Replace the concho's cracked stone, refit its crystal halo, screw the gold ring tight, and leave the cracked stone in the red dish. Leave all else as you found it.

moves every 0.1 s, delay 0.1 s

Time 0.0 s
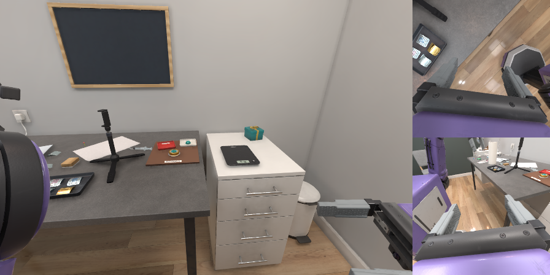C521 R551559297403519518516489598094e637577215 L404549323527592527565503424094e461517269

hold
R500498500 L500499500
R500495500e500495500 L500495500e500495500
R500489500e500489500 L500489500e500489500
R500483500e500482500 L500482500e500482500
R500477500e500478500 L500477500e500477500
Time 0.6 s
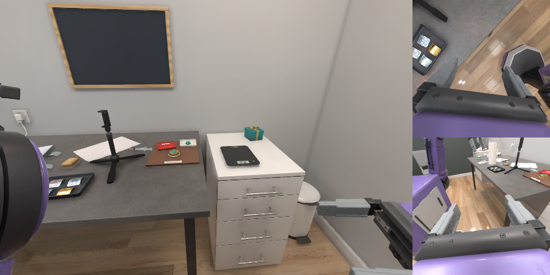C521 R551559297403519518516489598094e637577215 L404549323527592527565503424094e461517268

R500471500e500473500 L500472500e499474499
R500468500e500471501 L500468500e497472498
R500470499e500472500 L500470500e498473498
R500473500e500474500 L500473499e499474499
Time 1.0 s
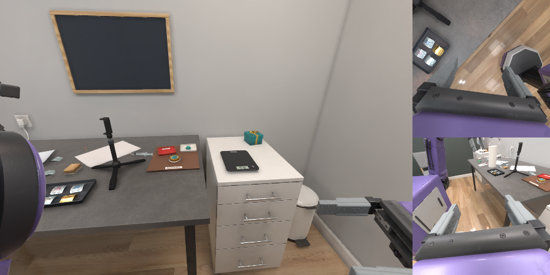C521 R551558297403519518516489598094e637577216 L404548323527592527565503424094e460517268

R500475500e500475500 L500475500e500475500
R500474500e500475500 L500474500e500475500
R500475500e500475500 L500475500e500475500
R500476500e500476500 L499476500e500475500
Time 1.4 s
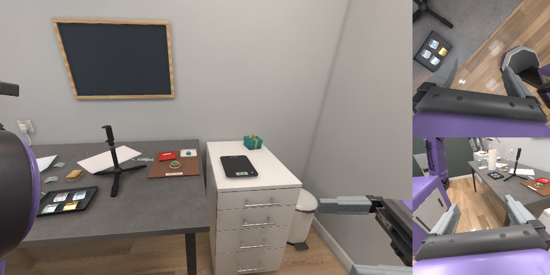C521 R551557297403519518516489598094e637576216 L404547323527592527565503424094e460516268

R500476500e500475500 L500476500e500475500
R500476500e500476500 L500476500e500475500
R500475500e500475500 L500475500e500475500
R500474500e500475500 L500474500e500475500
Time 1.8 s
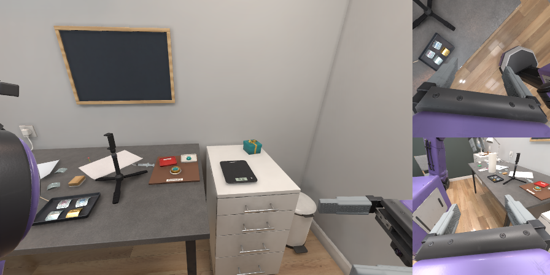C521 R551557297403519518516489598094e637576216 L404548323527592527565503424094e460516268

R500475500e500475500 L500475500e500475501
R500476500e500475500 L500475500e501475501
R500475500e500475500 L500475500e500474500
R500474500e500474500 L500474500e500474500
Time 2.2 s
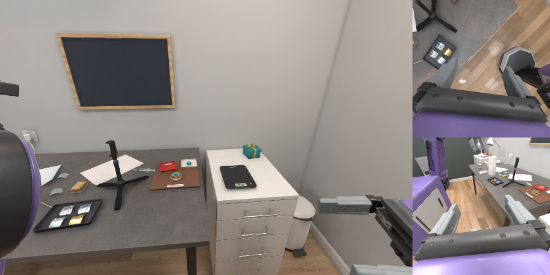C521 R551557297403519518516489598094e637577216 L404548323527592527565503424094e460516268

R500474500e500474500 L500474499e500474500
R499474500e500474500 L500474499e500474500
R500475500e500474500 L500475500e500474500
R500477500e500475499 L500477500e501475501
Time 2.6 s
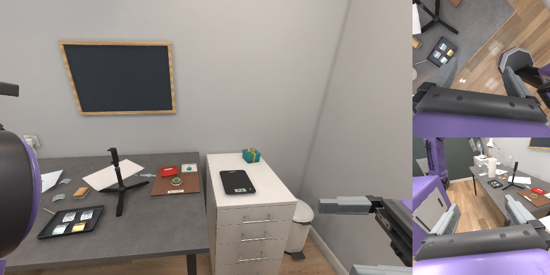C521 R551557297403519518516489598094e637577216 L404548323527592527565503424094e460516268

R500481499e500478498 L500481500e503476503
R500486499e500484499 L500487500e503483503
R500493500 L500493500e501490502
hold
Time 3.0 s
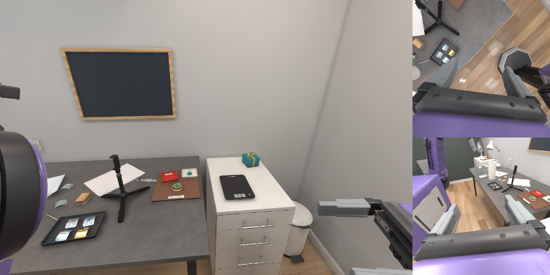C521 R551559297403519518516489598094e637577215 L404549323527592527565503424094e461517269

hold
hold
hold
hold
B502500505
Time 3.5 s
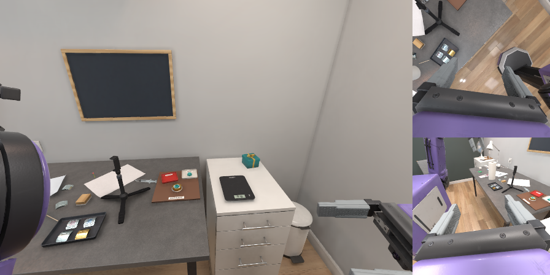C521 R551559297403519518516489598094e637577215 L404549323527592527565503424094e461517269

B506500514
B511500526
R499500502 L499501502 B515500536
L498501502 B519501546
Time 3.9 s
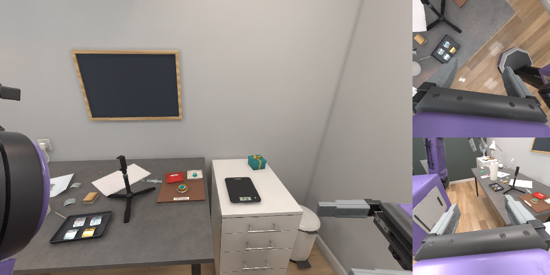C521 R551559297403519518516489598094e637577213 L404549323527592527565503424094e461517269

L498500500 B523501556
B526502563
R498500501 B529502569
B531502575
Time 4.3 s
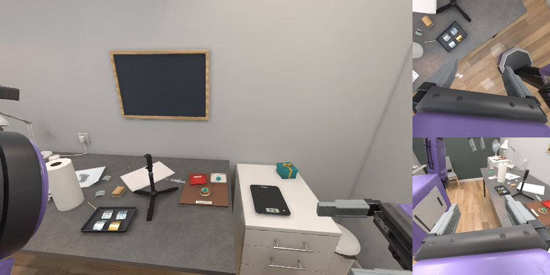C521 R551559297403519518516489598094e637577210 L403549323527592527565503424094e461517268

B533502578
L499500500 B534503582
B535503583
B534503582
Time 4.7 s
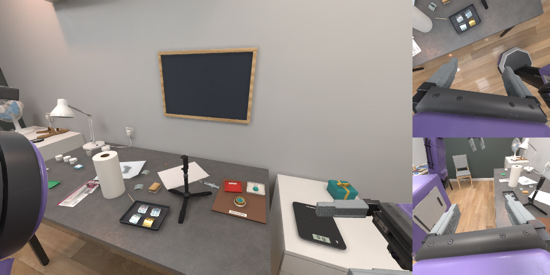C521 R551559297403519518516489598094e636577209 L403549323527592527565503424094e461517268

B533503578
B532502575
B530502569
B527502564
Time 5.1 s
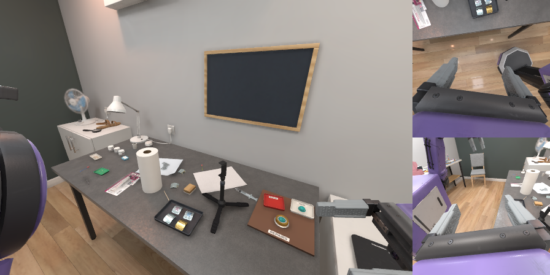C521 R551559297403519517516489598094e637577211 L403549323527592527565503424094e461517268

B524502558
R500499499 L500500499 B520501548
B516501538
B512501528
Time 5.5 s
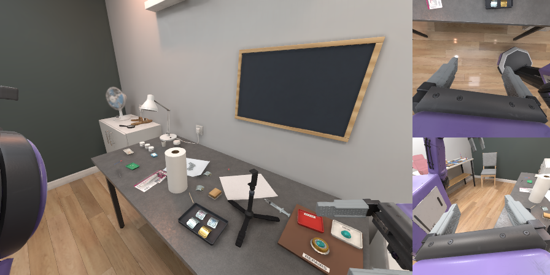C521 R551559297403519517516489598094e637577212 L403550323527592527565503424094e461517268

L501499499 B507501518
R501499498 L501499500
R501499498 L501499500
hold
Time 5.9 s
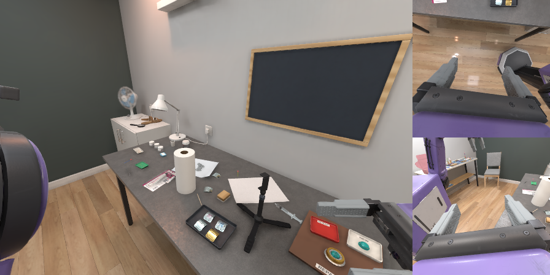C521 R551559297403519518516489598094e637577215 L404549323527592527565503424094e461517268

hold
hold
hold
hold
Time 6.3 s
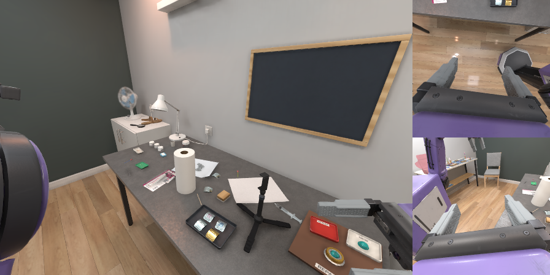C521 R551559297403519518516489598094e637577215 L404549323527592527565503424094e461517268

hold
hold
hold
R507510506499500495474 B500500500
R515520512497501490500
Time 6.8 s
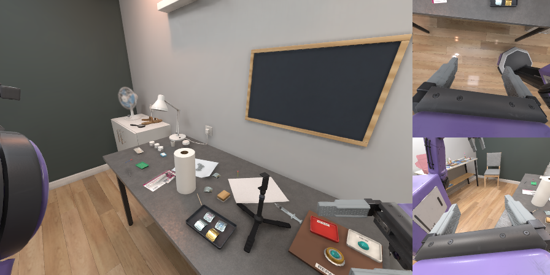C521 R551559297403519518516489598094e637577215 L404549323527592527565503424094e461517268

R523532519496501484500
R528538523495501481500
R531542525495501479500
R533543525495501478500
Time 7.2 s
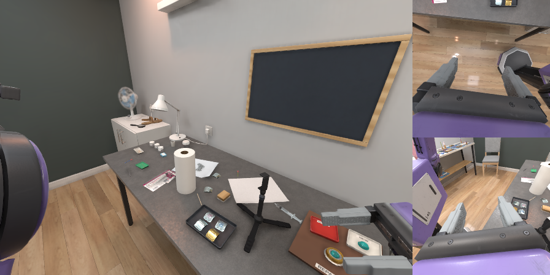C521 R558568302408534517515490598068e637574218 L404549323527592527565503424094e461517268

R533543525495501477500
R533543525494502477500
R533543526494502477500
R534543525494502478500
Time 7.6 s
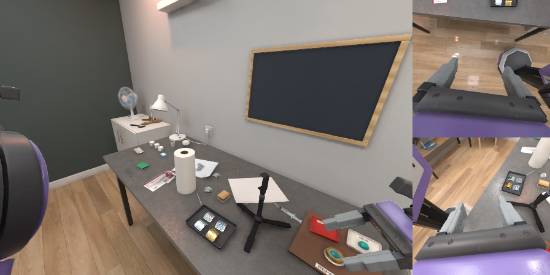C521 R569583311420558516513492599068e636567224 L404549323527592527565503424094e461517268

R535542525495501478500
R535542525495501478500
R535542525495501477500e490484528
R535541525495502477500
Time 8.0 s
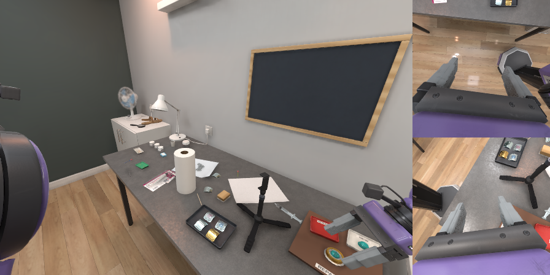C521 R581598321439578512513495599068e633559232 L404549323527592527565503424094e461517268

R535541525495502477500
R536542526495502478500
R538543527495501478500
R539545529495501478500e482498540
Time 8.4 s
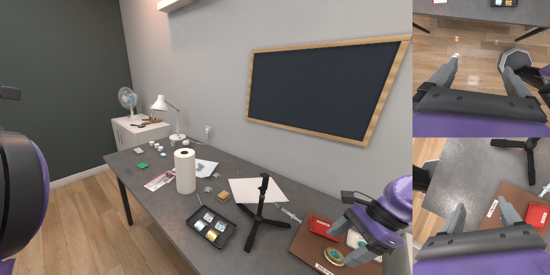C521 R593613330462592508514498599068e628554243 L404549323527592527565503424094e461517269

R540545529496501478500e482504540
R539544529496501480500
R534538525497501483500
R527531520497501486500
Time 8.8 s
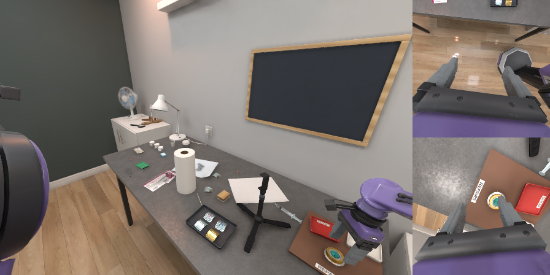C521 R607629340487599502514500599068e621555257 L404549323527592527565503424094e461517268

R516519513499501491500
R507509506
hold
hold
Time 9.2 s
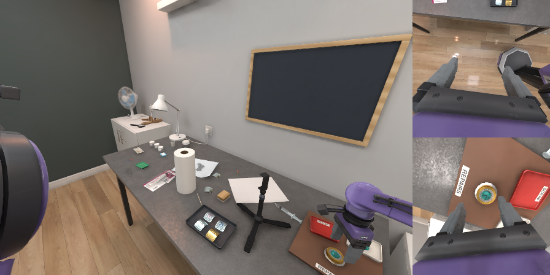C521 R614637345500600499515501599068e616557265 L404549323527592527565503424094e461517268

hold
R501507505500499500500
R501515509
R501523510500499500500
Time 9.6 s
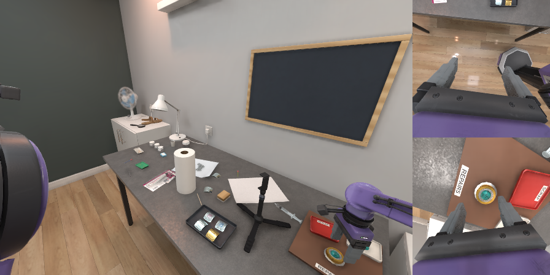C521 R614637346500600500515500599068e616558266 L404549323527592527565503424094e461517268

R500526507
R500524503e500513506
R500519501e502512503
R500512500e502507500
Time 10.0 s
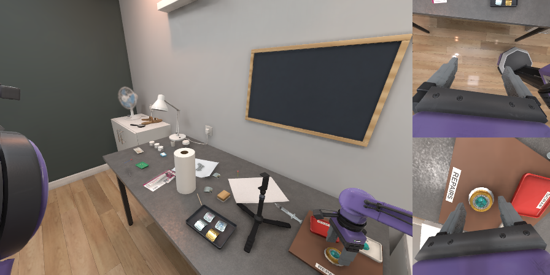C521 R614646348500600500514500599068e614562270 L404549323527592527565503424094e461517268

hold
hold
hold
hold
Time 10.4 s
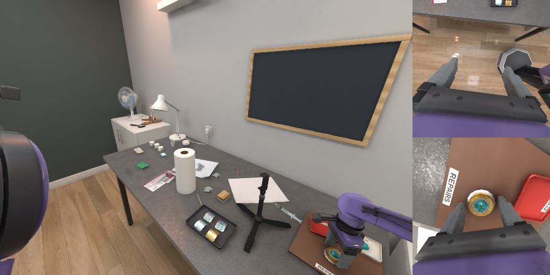C521 R614649348500600500514500599068e615564270 L404549323527592527565503424094e461517268

R500500500500500500460
R500500500500500500460
R500500500500500500460
R500500500500500500490
R500502500500500500490
R500507500500500500490
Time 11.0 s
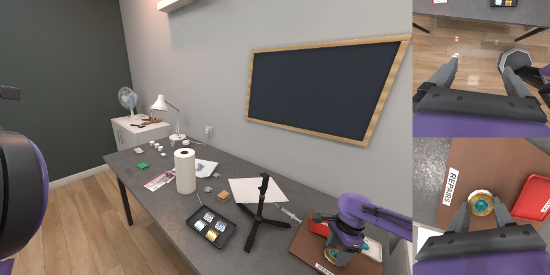C521 R614649348500600500514500599049e615564270 L404549323527592527565503424094e461517268

R500510500500498500500
R500511500500494500500
R500511500500489500500
R500512500499484500500
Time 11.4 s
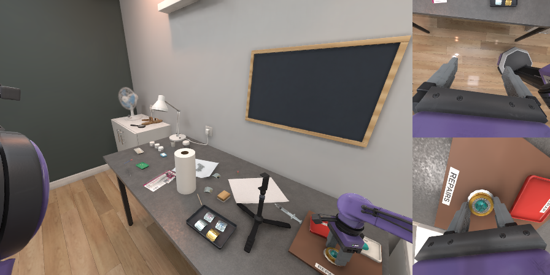C521 R615649349501600501511499599049e615565271 L404549323527592527565503424094e461517269

R500512500499480500500
R500512500499477501500
R500512500499480501500
hold
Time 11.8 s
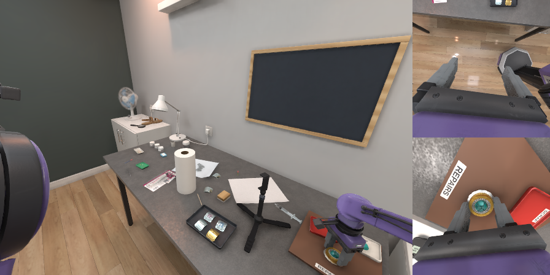C521 R615649349501600501488499599049e616565271 L404549323527592527565503424094e461517269

hold
R500511500499498500500
hold
hold
R500507500500491501500e504506498
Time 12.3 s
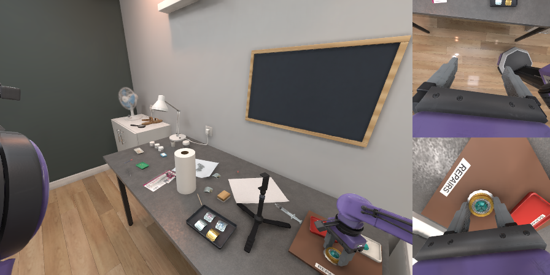C521 R615650349501600501481500598049e616566271 L404549323527592527565503424094e461517269

R500504500500481501500e505506497
R500504500499463500500e506509495
R500504500499448500500e506512497
R500504500500437500500
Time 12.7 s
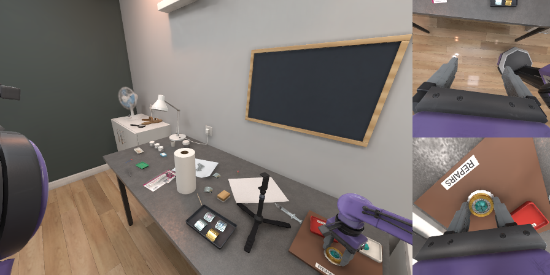C521 R615649349500600500455500589049e617567269 L404549323527592527565503424094e461517269

R500504500500433500500
R500504500499432500500
R500504500499431500500e504513498
R500504500499431500500e505515496
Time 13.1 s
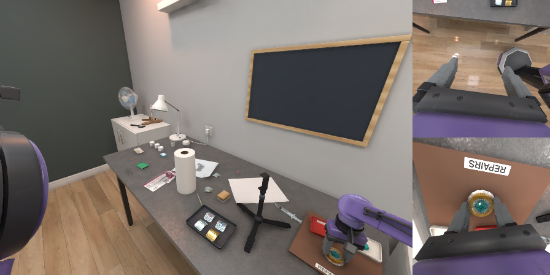C521 R615649349500600500405500530049e619570268 L404549323527592527565503424094e461517269

R500504500500432500500
R500504500500432500500
R500504500500432499500
R500504500500432499500e503510498
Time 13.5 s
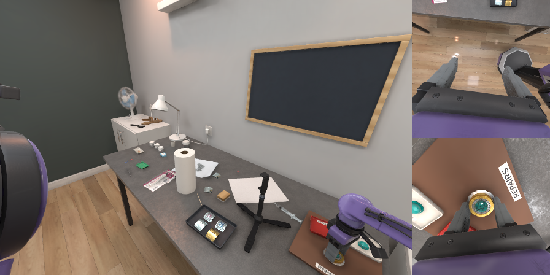C521 R614649349500600500413500450049e620574267 L404549323527592527565503424094e461517269

R500504500500432499500e503512499
R500504500500431500500e503512498
R500504500500431500500e503513497
R500504500500432500500
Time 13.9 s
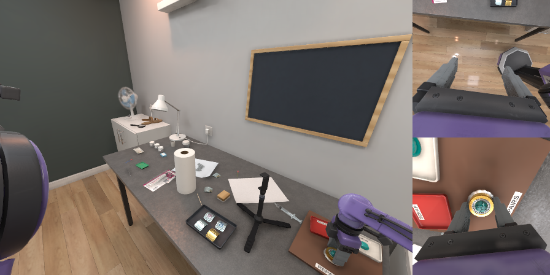C521 R614649349500600500477500403049e621578267 L404549323527592527565503424094e461517269

R500504500500432500500
R500504500500432500500
R500504500500431500500e502510498
R500504500500432500500e502510498
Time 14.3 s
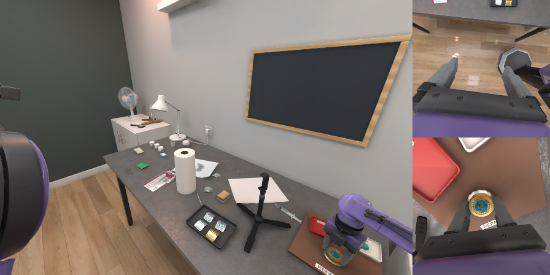C521 R614649349500600500555500417049e622581267 L404549323527592527565503424094e461517269

R500504500500432500500e502511497
R501504500500432500500e502510498 Le499501499
R501504500500435500500e501510498
R501502500500454500500
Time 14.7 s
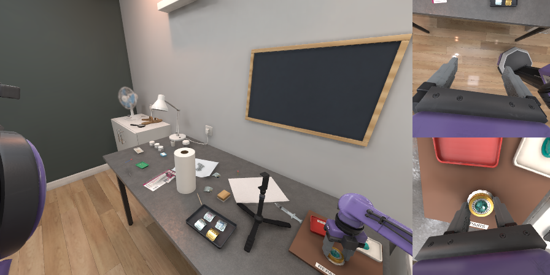C521 R615649349500600500599500484049e622583266 L404549323527592527565503424094e461517268

R501500500500476500500
hold
hold
R500500500
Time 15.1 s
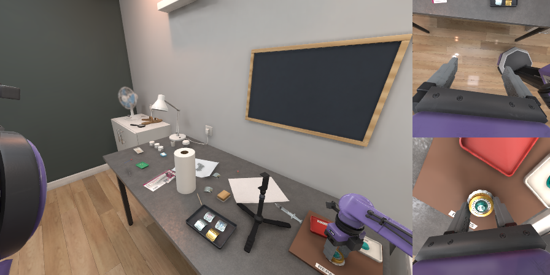C521 R614649349500600500599500514049e622585265 L404549323527592527565503424094e460517268

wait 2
R500500500500503500511
R500500500500510500500
R500500500500529500500
R500500500500548500500
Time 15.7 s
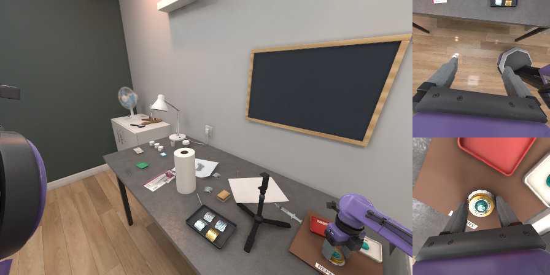C521 R614649349500600500599500510060e622584265 L404549323527592527565503424094e460517268

R500500500500562500500e500494500
R500500500500566500500
R500500499500567500500
R500500500500567500500e499494501
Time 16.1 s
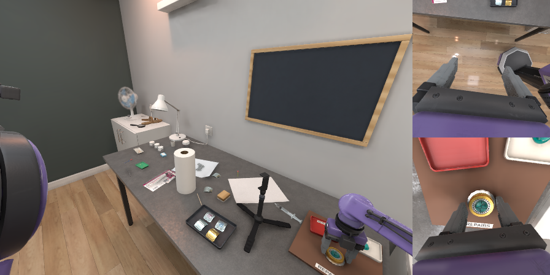C521 R615649349500600500585500448060e622583266 L404549323527592527565503424094e461517268

R500499500500568500500
R499500500500568500500
R500500500500568500500
R500500500500568500500e498491501
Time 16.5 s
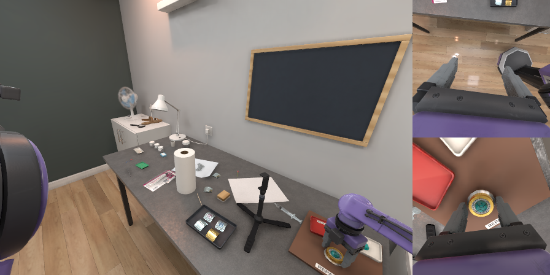C521 R614649349500600500520500402060e621580266 L404549323527592527565503424094e461517268

R500500500500568500500
R500499500500567500500
R500500500500567500500e498492500
R500499500500567500500
